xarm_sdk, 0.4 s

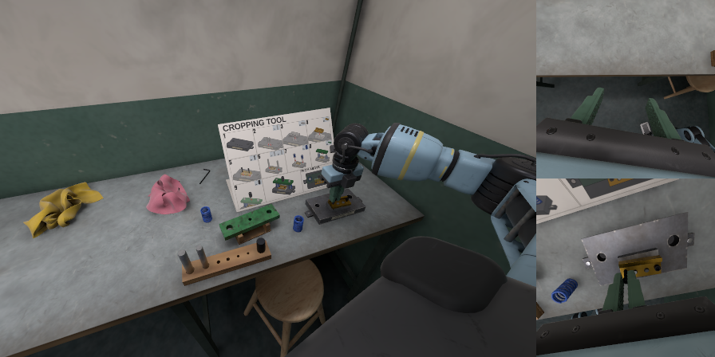R 469 -483 77, 0 0 -100, -22 -97 0, 8. L 461 329 146, 42 -20 -89, -44 -90 0, 68. Base. Head -32 39. Camera 177 -45 545, 66 -41 -63, -53 -85 0
right.set_servo_cartesian([468.5, -483.2, 77.5, 179.9, 0.2, -12.9])
right.set_gripper_position(65)
left.set_servo_cartesian([461.4, 329.5, 145.9, -179.9, -27.6, -26.1])
left.set_gripper_position(524)
base.move(0.0, 0.0, 0.0)
head.move(-32.0, 39.1)

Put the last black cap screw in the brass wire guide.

right.set_servo_cartesian([469.2, -483.7, 72.5, 179.8, 0.1, -12.9])
right.set_gripper_position(2)
left.set_servo_cartesian([461.3, 329.5, 146.2, -179.9, -27.6, -26.1])
base.move(0.0, -0.1, 0.0)
